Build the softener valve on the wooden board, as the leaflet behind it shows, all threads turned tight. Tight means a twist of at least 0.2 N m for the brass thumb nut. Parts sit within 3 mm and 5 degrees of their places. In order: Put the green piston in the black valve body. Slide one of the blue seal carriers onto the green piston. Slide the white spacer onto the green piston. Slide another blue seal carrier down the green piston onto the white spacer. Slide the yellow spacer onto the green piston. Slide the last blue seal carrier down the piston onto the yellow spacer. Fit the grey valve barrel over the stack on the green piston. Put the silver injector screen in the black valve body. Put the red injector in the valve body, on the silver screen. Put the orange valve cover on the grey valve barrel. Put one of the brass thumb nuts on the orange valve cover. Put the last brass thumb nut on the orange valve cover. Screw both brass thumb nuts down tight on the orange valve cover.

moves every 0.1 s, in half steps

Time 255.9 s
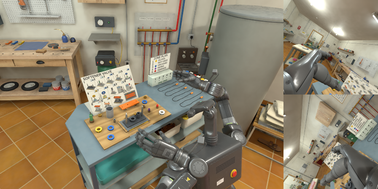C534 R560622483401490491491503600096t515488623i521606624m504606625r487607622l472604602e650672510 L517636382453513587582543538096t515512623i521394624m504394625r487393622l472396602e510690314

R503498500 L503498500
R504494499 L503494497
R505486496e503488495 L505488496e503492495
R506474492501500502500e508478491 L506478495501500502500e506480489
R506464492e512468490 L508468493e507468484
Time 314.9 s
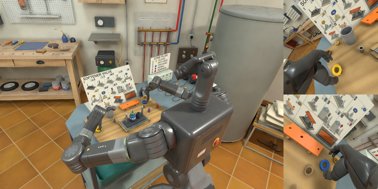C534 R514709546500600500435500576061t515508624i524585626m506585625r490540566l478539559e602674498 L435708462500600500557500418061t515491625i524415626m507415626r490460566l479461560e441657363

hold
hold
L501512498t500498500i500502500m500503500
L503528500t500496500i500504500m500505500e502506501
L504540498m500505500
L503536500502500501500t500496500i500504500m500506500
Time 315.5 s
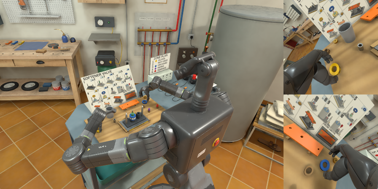C534 R514709546500600500435500576061t515508624i524585626m506585625r490540566l478539559e602675498 L435714462500600500557500418053t515488625i524419626m507420626r490460566l479461560e441658363

L501528498t500496500i500505500m500506500
L501518498t500496500i500506500m500506500
L501508498t500496500i500506500m500506500
Lt500495500i500506500m500506500
Li500507500m500506500
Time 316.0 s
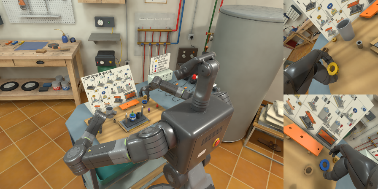C534 R514709546500600500435500576061t515508624i524585626m506585625r490540566l478539559e602674498 L435717462500600500557501418042t515485625i524428626m507429626r490460566l479461560e442660363

Lt500494500i500507500m500503500
Lt500499499i500507499m500500499
L502502497t500494499i499503499m500503499
L502486497t501487498i499505498m499506498r500500498l500500498
L505462496t501481497i499508498m499508498r500500497
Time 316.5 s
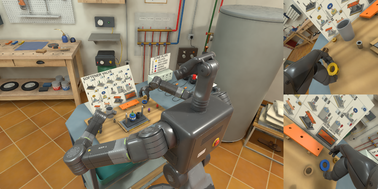C534 R514709546500600500435500576061t515508624i524585626m506585625r490540566l478539559e601675498 L435715462500600500557500418038t515484624i524431625m506431625r490460565l479461558e442660363

L516434505500504500500t501484498i499507499l501500497
L534422511500508500500t501487499i499506499m500506499r500500497
L560424521500512500500m500506498r500500497l501499498
L579434528500516500500t501488498r500500497l500500498e496482538
L593442533500520500500r500500497l500500498
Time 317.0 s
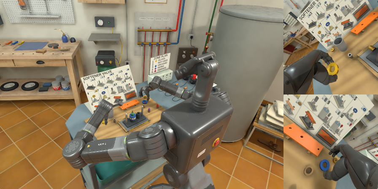C534 R514709546500600500435500576061t515508624i524585626m506585625r490540566l478539559e602674498 L448698467500600501549501413038t515484625i524431626m506431625r490460560l479460555e440655367

L597444534499520502500
L599446535500520500500r500499497l500499498
L597446534500520500500
L597446534498522499500l500499498
L600446534500522500500r499499499e514480574
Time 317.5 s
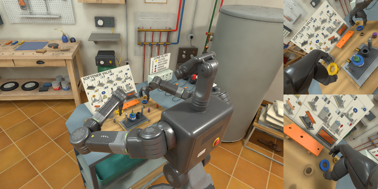C534 R514709546500600500435500576061t515508624i524585626m506585625r490540566l478539559e602674498 L473685476500600500532500405038t515484624i524431626m506431625r490459557l479459552e442653383

L600446534500522500500r499499499l500499499
L591454532500520500500l500499499
L576478526498516499500
L552508517501512498500
L530532507
